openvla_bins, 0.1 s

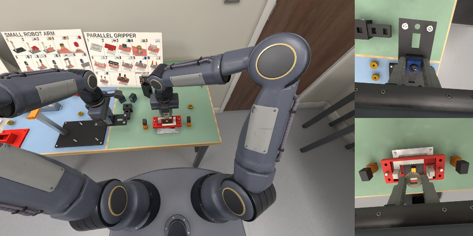R -51 -17 660, 0 52 85, 100 -6 4, 28. L -300 1 633, 0 53 85, 8 85 -53, 29. Base. Head -4 58. Camera 671, 0 -53 -85

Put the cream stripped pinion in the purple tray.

128 128 128 128 128 128 0 128 128 128 128 128 128 0 128 128 128 128 128
